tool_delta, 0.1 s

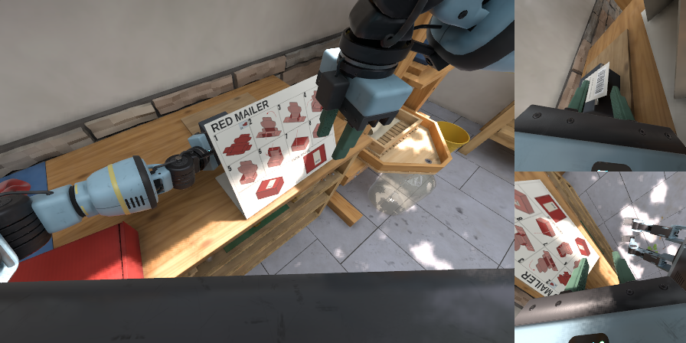R 125 229 234, 0 100 0, 28 0 -96, 44. L -120 462 485, 38 26 88, 27 88 -38, 40. Base. Head -1 53. Camera 559, 0 80 60, 100 0 0

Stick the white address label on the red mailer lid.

R500500500 L500499500500500500460 B500500500 E501500
